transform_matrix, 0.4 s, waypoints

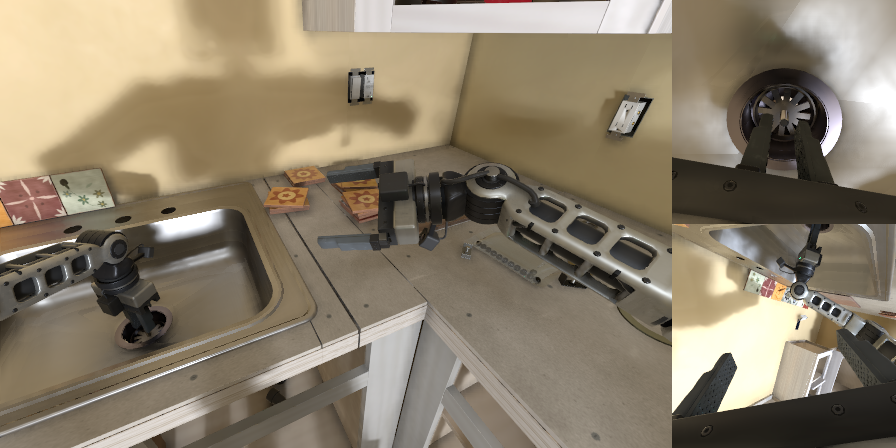R 482 165 1097, -12 97 -22, -87 -21 -45, 104. L 383 569 781, 0 0 -100, 2 -100 0, 24. Camera 124 30 1319, 79 28 -55, 34 -94 0
right matrix: 0.483 -0.867 -0.118 0.482 -0.138 -0.209 0.968 0.165 -0.864 -0.452 -0.220 1.097; gripper: 0.104
left matrix: 1.000 0.016 -0.003 0.383 0.016 -1.000 0.004 0.569 -0.003 -0.004 -1.000 0.781; gripper: 0.024

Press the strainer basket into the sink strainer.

right matrix: 0.482 -0.868 -0.119 0.482 -0.138 -0.209 0.968 0.165 -0.865 -0.450 -0.220 1.096
left matrix: 1.000 0.016 -0.003 0.383 0.016 -1.000 0.004 0.569 -0.002 -0.004 -1.000 0.864; gripper: 0.066
